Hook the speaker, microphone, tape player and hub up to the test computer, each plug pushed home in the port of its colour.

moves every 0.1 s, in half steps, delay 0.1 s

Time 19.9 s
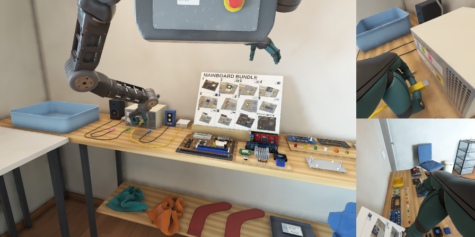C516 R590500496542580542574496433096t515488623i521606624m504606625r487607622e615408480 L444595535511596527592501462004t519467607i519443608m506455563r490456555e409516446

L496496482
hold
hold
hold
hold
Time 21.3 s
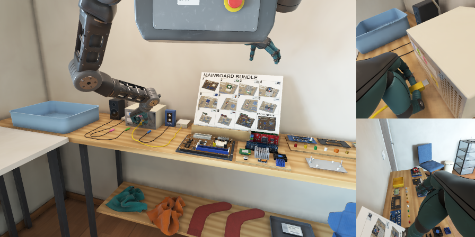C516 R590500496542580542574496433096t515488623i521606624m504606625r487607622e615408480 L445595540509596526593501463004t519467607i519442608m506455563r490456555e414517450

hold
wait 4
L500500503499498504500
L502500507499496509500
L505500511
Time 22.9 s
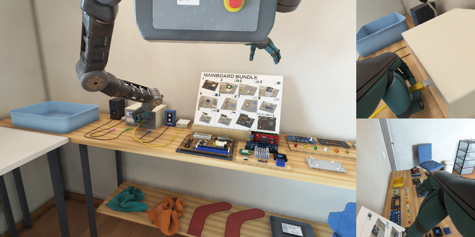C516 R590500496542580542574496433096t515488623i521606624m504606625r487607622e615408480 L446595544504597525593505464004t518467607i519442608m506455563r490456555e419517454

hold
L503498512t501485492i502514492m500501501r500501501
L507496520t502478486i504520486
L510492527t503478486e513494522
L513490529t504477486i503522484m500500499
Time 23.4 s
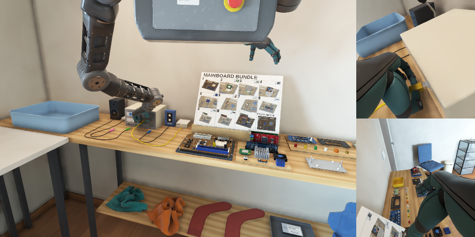C516 R590501496542580542574496433096t515488623i521606624m504606625r487607622e615408480 L447595545504597525593505464003t516466606i519442609m506456564r490457556e420517455

L510490530r500499500
L509490524
L507492520
hold
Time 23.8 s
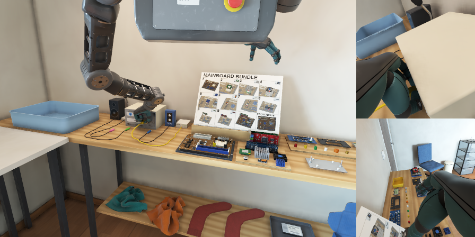C516 R590501496542580542574496433096t515488623i521606624m504606625r487607622e615408480 L448595548504597525593505464003t516466607i518442609m506455563r490457556e422516458

L502496507
L498500496
L495504489
L493508482
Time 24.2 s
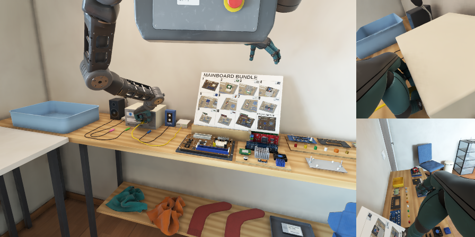C516 R590500497542580542574496433096t515488623i521606624m504606625r487607622e615408480 L448595548505597526593505464003t517466607i519442609m506455563r490457556e421516457

hold
L495506486
hold
hold
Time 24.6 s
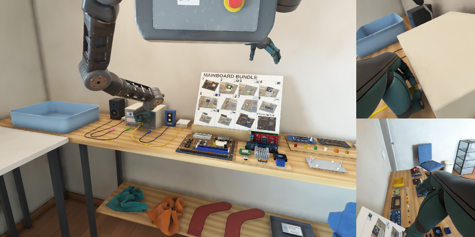C516 R590500497542580542574496433096t515488623i521606624m504606625r487607622e615408480 L447595547505597526593505464003t519467607i519443609m506455563r490457556e420517456

hold
hold
hold
hold
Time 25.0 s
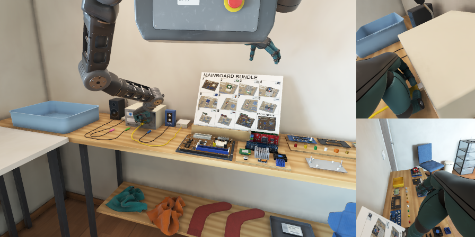C516 R590500497542580542574496433096t515488623i521606624m504606625r487607622e615408480 L447595546504597525593505464003t519467607i519443609m506455563r490457556e420517455

hold
hold
hold
hold
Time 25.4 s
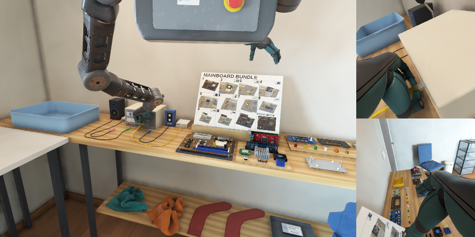C516 R590500496542580542574496433096t515488623i521606624m504606625r487607622e615408480 L447596546504597525593505464003t519467607i519443609m506455563r490457556e420517455

hold
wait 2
L503498510
L507496518
L509492524
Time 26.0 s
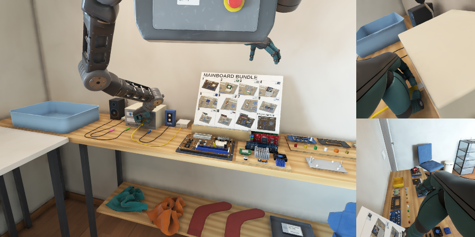C516 R590500496542580542574496433096t515488623i521606624m504606625r487607622e615408480 L447596546504597525593505464003t517467607i519442609m506455563r490457556e421517456

L511490525
hold
Lt507477484
L504498505
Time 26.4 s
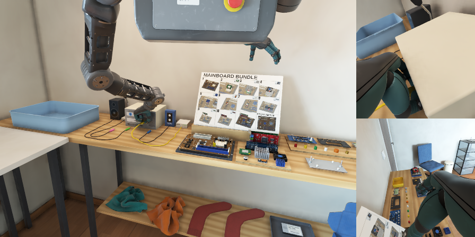C516 R590500496542580542574496433096t515488623i521606624m504606625r487607622e615408480 L448595548504597525593505464003t516466607i519442609m506455563r490457556e422516457

L500502500
L501502498
hold
hold
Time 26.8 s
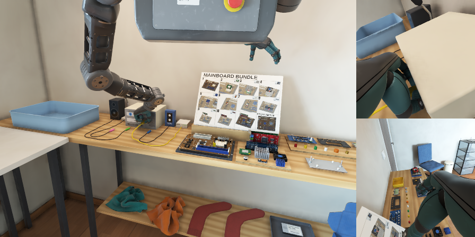C516 R590500496542580542574496433096t515488623i521606624m504606625r487607622e615408480 L448595548504597525593505464003t519467607i519442609m506455563r490457556e422517457

hold
Lt502487493i502512493
Lt499500500i500501500
L499500502t500502500i500498500
Lt501505501i500496500
Lt501506500i500492499m500501503r500501502
Lt500505499i499494499m500501506r500502506
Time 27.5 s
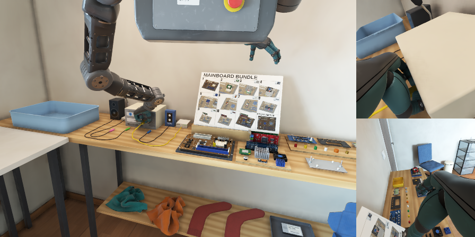C516 R590500496542580542574496433096t515488623i521606624m504606625r487607622e615408480 L448595548504597525593505464008t519470608i518439609m506456563r490457556e422517457

Lt499500499i499497499m500500506r500503507
Lm500500506r500502506
Lt499497500i500501500m500500505r500501504
Lm500500504
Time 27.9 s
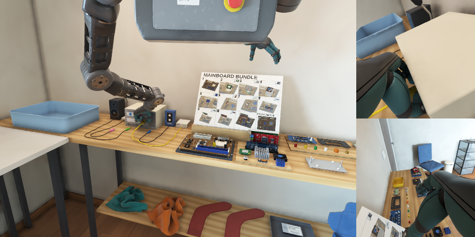C516 R590500496542580542574496433096t515488623i521606624m504606625r487607622e615408480 L448595548504597525593505464011t518472607i517435608m506456571r490460564e422517457

hold
hold
L499500494m500500501
L497500483
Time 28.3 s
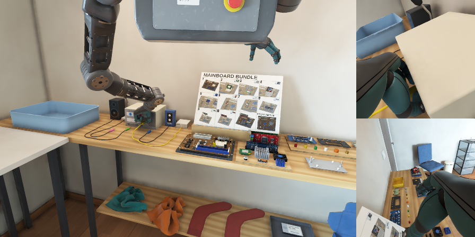C516 R590500496542580542574496433096t515488623i521606624m504606625r487607622e615408480 L448595548504597525593505464010t517470607i518435608m506456574r490460566e422517456

L493502472
L492502467e476500482
L491502471e478498486
L495502476
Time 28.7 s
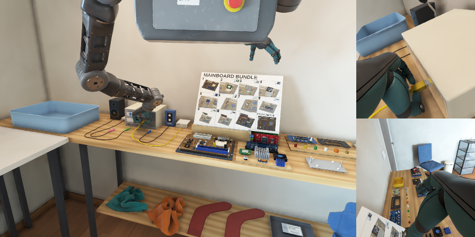C516 R590500496542580542574496433096t515488623i521606624m504606625r487607622e615408480 L446595542504597525593505464009t517470607i518435608m506457574r490460566e417517453

L498502486
L500500493
hold
L500500500
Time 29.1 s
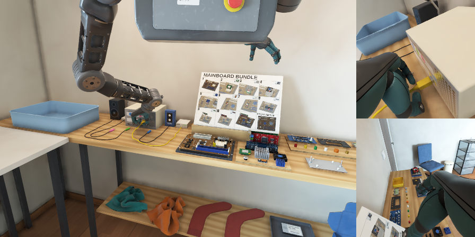C516 R590500496542580542574496433096t515488623i521606624m504606625r487607622e615408480 L446595540504597525593505464009t517470607i518435608m506457574r490460566e416517452

hold
Lt500495500i500505500
hold
Li500505500
Li500505500
Li500505500
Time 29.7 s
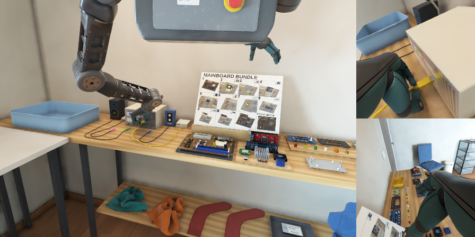C516 R590500496542580542574496433096t515488623i521606624m504606625r487607622e615408480 L446596540504597525593505464002t517465607i518441608m506457574r490460566e416517452

Lt500499500i500505500
Lt500497500i500500499
Lt500497500
Lt500497500
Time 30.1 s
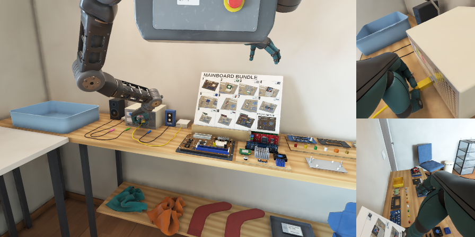C516 R590500496542580542574496433096t515488623i521606624m504606625r487607622e615408480 L446596540504597525593505464000t517463607i519444608m506457574r490460566e416517452

Lt500496499
Lt500499498i500502499
Lt501497497i501505498m500500498r500500498
Lm500500497r500500497
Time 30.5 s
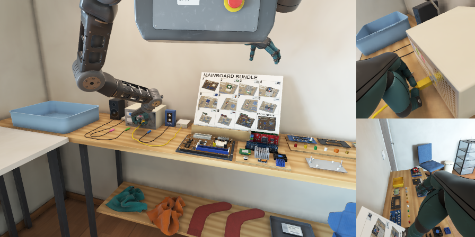C516 R590500496542580542574496433096t515488623i521606624m504606625r487607622e615408480 L446596540504597525593505464000t517461606i519443607m506456574r490460565e416517452

Lm500500497
Lt501496498i501504498m500500497r500500497
Li501505498m500500497
Lt501495498m500500497r500499497
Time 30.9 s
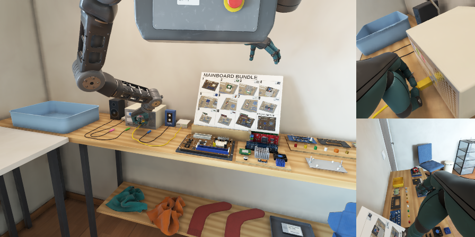C516 R590500496542580542574496433096t515488623i521606624m504606625r487607622e615408480 L446596540504597525593505464000t518461606i519444608m507456570r490460561e416517452

Lt501494497i501506497m500500497
L502498507i501507496m500500497r500499498
L506494519t501493496m500500497r500499498
L511488533m500500497r500499498
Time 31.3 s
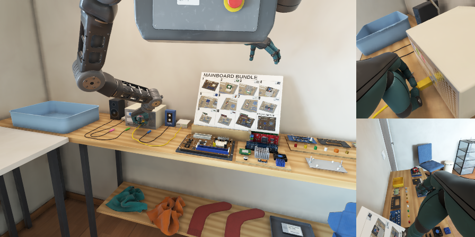C516 R590500496542580542574496433096t515488623i521606624m504606625r487607622e615408480 L446596540504597525593505464000t517461606i519444608m507456566r490458558e417517452

L516482546m500499498r500499498
L519480551m500499498r500499498
L521476560
L523474567
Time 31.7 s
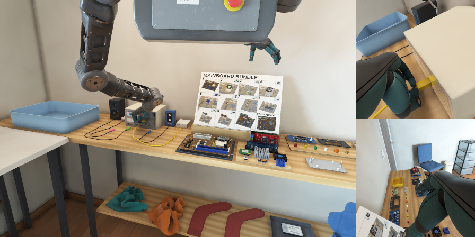C516 R589501495542581542574496433096t515488623i521606624m504606625r487607622e615408480 L446595542503597522594505465000t516461605i519444607m507455563r490457556e420517455

L524472569
L521476560
L505492524503500500500 B500500500
hold
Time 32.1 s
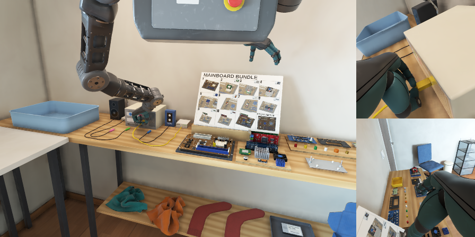C516 R590501495542580542574496433096t515488623i521606624m504606625r487607622e615408480 L446595542503597523594506465000t516461605i519444608m507455563r490457556e419517454

hold
L507492525
hold
L508492523
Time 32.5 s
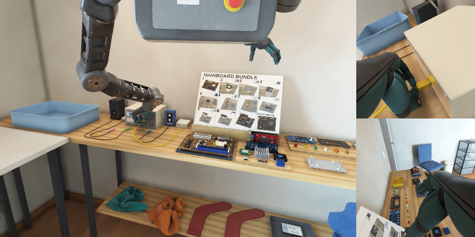C516 R590501496542580542574496433096t515488623i521606624m504606625r487607622e615408480 L446595542502597522594506466000t516462605i519444607m507455563r490457556e420517454

L506492519
hold
L505492516
L504492515
L503492512
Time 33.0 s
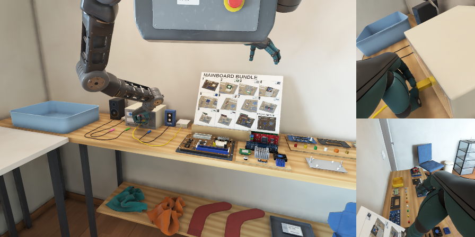C516 R590501496542580542574496433096t515488623i521606624m504606625r487607622e615408480 L446595542502597523594506466000t516461605i519444608m507455563r490457556e419517454

hold
L503494510
L501494508
L501496506
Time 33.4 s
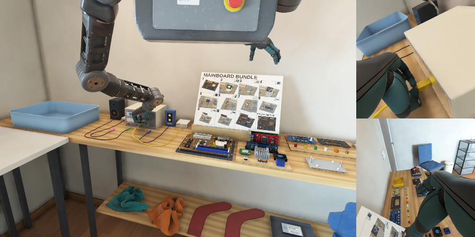C516 R590500496542580542574496433096t515488623i521606624m504606625r487607622e615408480 L446595542502597523594506466000t516461606i519444608m507455563r490457556e419517453

L500496503501502498500
L501498498505504496500
L502500497
L501502498504502498500
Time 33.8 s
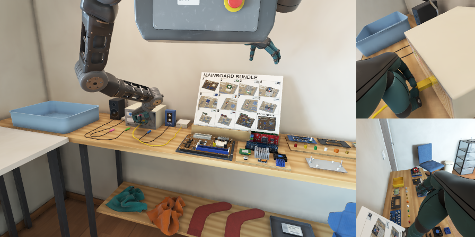C516 R590500497542580542574496433096t515488623i521606624m504606625r487607622e615408480 L446595541504597525593505464000t517461606i519444608m507455563r490457556e417517452

hold
hold
hold
Lt501495497i501506496m500500501r500500501
L500500503t500502501i500499499m500501505r500502505
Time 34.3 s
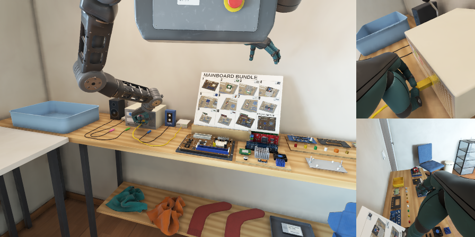C516 R590500497542580542574496433096t515488623i521606624m504606625r487607622e615408480 L446595541505597526593505464000t517461606i519444608m507455563r490457556e417517452

Lt500509501i499492500m500502508r500501505
Lt500511502i499490500m500501506r500502507
Lt500509502i499491501r500501506
L498498499t500504500i499496500m500499504
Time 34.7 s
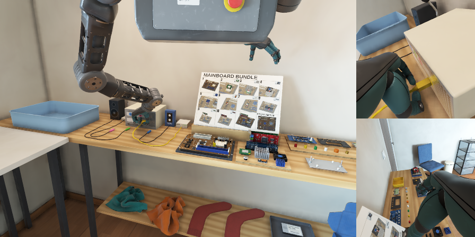C516 R590500497542580542574496433096t515488623i521606624m504606625r487607622e615408480 L446595542505597526593505464011t517471607i518434608m507457570r490460564e417517452

L498488493i500499500
L493478490
L475476484504500498500e460486483
L454482481508502493500
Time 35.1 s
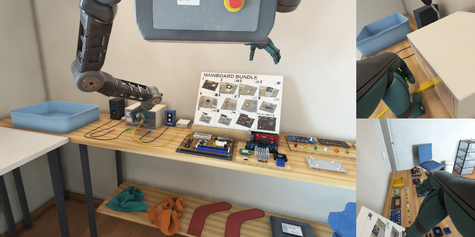C516 R590500497542580542574496433096t515488623i521606624m504606625r487607622e615408480 L445592540505596527593505464013t517473607i518433608m507456574r490460566e414516450

L429500478511504491500
L418516480514504488500
L423524483514504488500
L435520487513504489500
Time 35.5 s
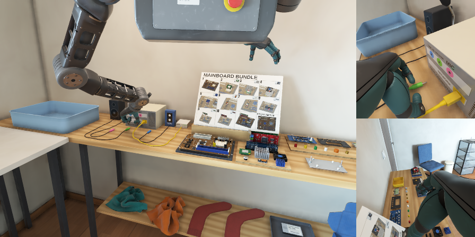C516 R590500496542580542574496433096t515488623i521606624m504606625r487607622e615408480 L430593536513593535592501462013t517473607i518433608m507456574r490460566e402512441

L453516490510502493500e468484479
L468512494506502495500
L484506498
hold
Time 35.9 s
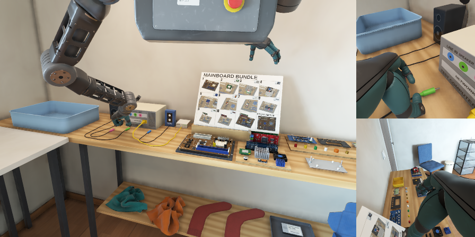C516 R590500497542580542574496433096t515488623i521606624m504606625r487607622e615408480 L423595535517591539592500460013t517473607i518433608m507456574r490460566e397510438

L501500498
hold
hold
L505512511500498500500
L511524523
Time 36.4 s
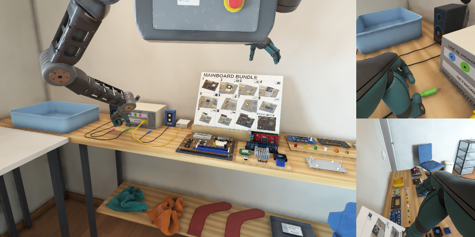C516 R590500497542580542574496433096t515488623i521606624m504606625r487607622e615408480 L423596535517591539592500460013t517473607i518433608m507456574r490460566e398510438

L515534531500498500500
L513536529
L509530519
L505522511
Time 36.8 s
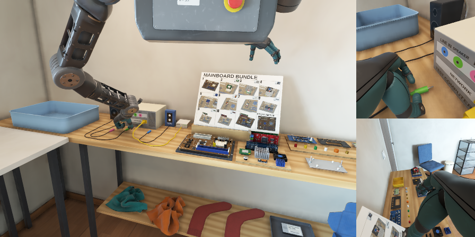C516 R590500497542580542574496433096t515488623i521606624m504606625r487607622e615408480 L425602541517591539592500461013t517473607i518433608m507456574r490460566e405514443

hold
L499504502
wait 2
Lt500495500i500505500
L502498501499500502500
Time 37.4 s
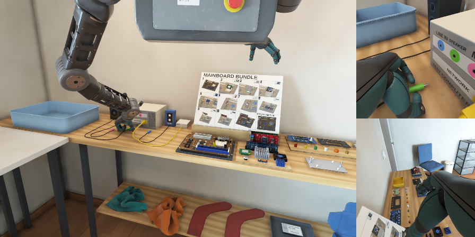C516 R590500497542580542574496433096t515488623i521606624m504606625r487607622e615408480 L426604541517591539592500461013t517472607i518434608m507456574r490460566e406515443

Li500505500
Li501505500
L498500499t500499500i501505500
Lt500498500i501505500
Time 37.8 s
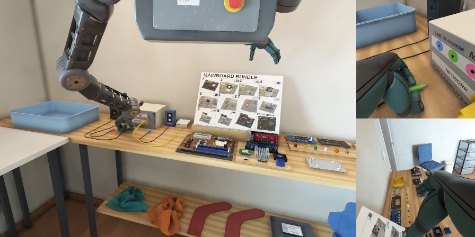C516 R590500497542580542574496433096t515488623i521606624m504606625r487607622e615408480 L426604542516591538592500461004t517467607i518440608m507456574r490460566e406515444

Lt500497500i500505500
Lt500501500i500501500
L500500500t501498498i501503498m500500499
L500496500t501494496i501506496m500500497r500500497
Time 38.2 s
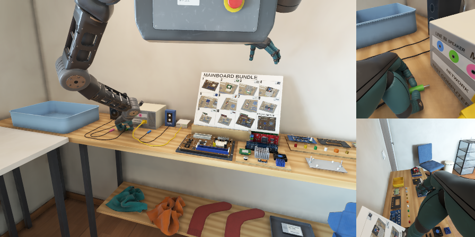C516 R590500497542580542574496433096t515488623i521606624m504606625r487607622e615408480 L426604542516591539592500461002t517467607i519444608m507456574r490460566e406515444

L500486500t501491495i501508495
L500470500501498498500m500500497r500500497
L500448500501494498500t501491496i502509495m500500497r500500497
L504432498500490500500t500494498i501507497m500500497e475480497
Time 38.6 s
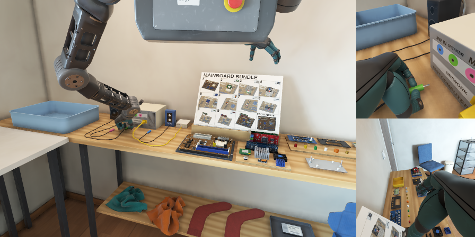C516 R590500497542580542574496433096t515488623i521606624m504606625r487607622e615408480 L426600541516591539593500462000t518465606i519444608m507456570r490460562e403513442

L510434490499484502500t500497499i501504498m500500497r500500497e483486500
L519448481496478502500t500496498i501505497m500500497r500499497
L522466477497480500500t500495498i501506497m500500497
L519474481497486500500t500494497i501507496m500500497r500499498
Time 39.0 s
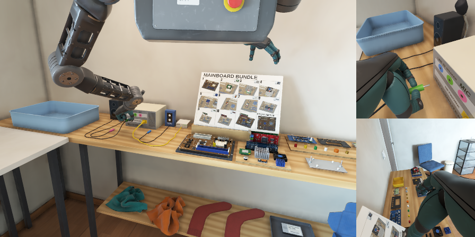C516 R590500497542580542574496433096t515488623i521606624m504606625r487607622e615408480 L428588539511591539596500474000t518466606i519444608m507456566r490459558e402512442

L507484490t500493497m500500497r500499498
Lt500495498i501506497m500499498
Lt500496498i501505497r500499499
hold
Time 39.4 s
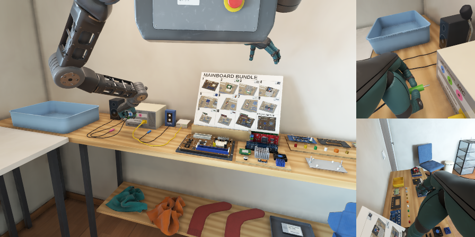C516 R590500497542580542574496433096t515488623i521606624m504606625r487607622e615408480 L430585537509592539597500478001t517466606i519444608m507455563r490458556e402512442

hold
L504502515500502500500m500500501
L506502529499506502500
L510502540497506500500
L512500541497504500500
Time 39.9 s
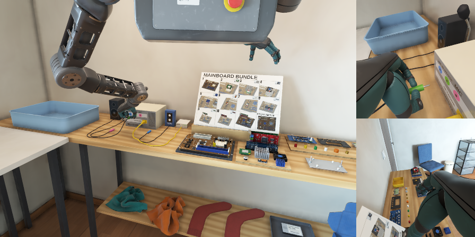C516 R590500497542580542574496433096t515488623i521606624m504606625r487607622e615408480 L430586541509592538597501475001t517466606i519444608m507455564r490457556e404513445

L510500534
L508500526500502500500
L505502516
L505500514
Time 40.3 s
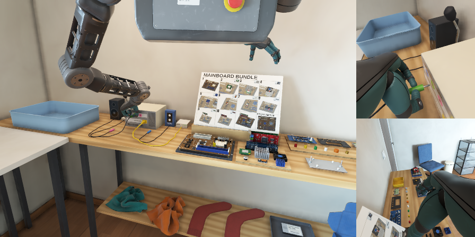C516 R590500497542580542574496433096t515488623i521606624m504606625r487607622e615408480 L432586547510592537597500474001t517466606i519444608m507455564r490457556e408513449

L503498512
L501500508
hold
Lt501495498i501507496
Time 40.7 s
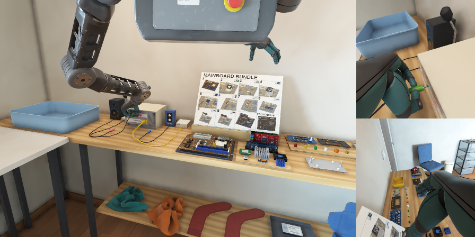C516 R590500496542580542574496433096t515488623i521606624m504606625r487607622e615408480 L433586548510592537597500474001t517465606i519444608m507455564r490457556e409514450

L502498504m500500499
Lt502493497i502508495
Lt502492497i502509495
L505498511t502486493i503514490m500500501r500500501
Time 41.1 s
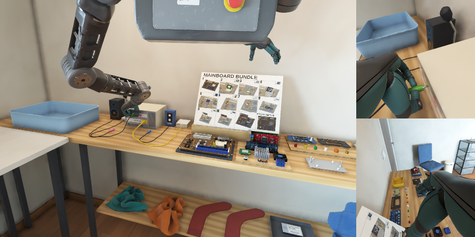C516 R590500496542580542574496433096t515488623i521606624m504606625r487607622e615408480 L433586548510592537597500474001t517465606i519444608m507455563r490457556e409514450

L507496520t503479487i504520484
L512492531t504478487i504521484e512496524
L511488535m500500499r500500499e516494526
L510484540503500500500i505522483e517494525
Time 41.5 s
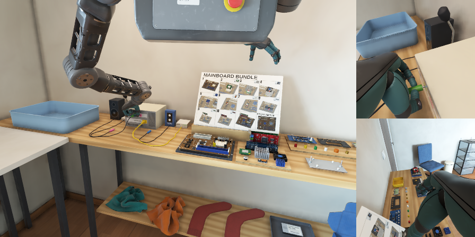C516 R590501496542580542574496433096t515488623i521606624m504606625r487607622e615408480 L433586550510593536597500474000t515465606i519444608m507455564r490457557e410513452

L512484541
L512484541t507478486i505521484
L510482534
L507484528
